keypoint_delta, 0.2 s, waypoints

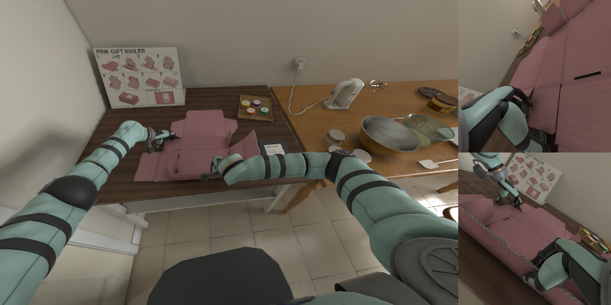R -48 538 311, -27 96 -6, -14 3 99, 0, tips 14 26 103, 17 35 101, 4 37 102. L -283 580 492, -1 99 11, -60 8 -80, 30, tips 10 -10 91, 13 -68 92, 5 -36 62. Base. Head -11 43. Camera 580, 2 79 61, 100 -3 0

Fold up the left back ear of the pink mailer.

R500513500501500499501501499t504536481i498486490m501492495 L503503501505500506500500499t509498499i500500500m500500500 B500500500 E501500
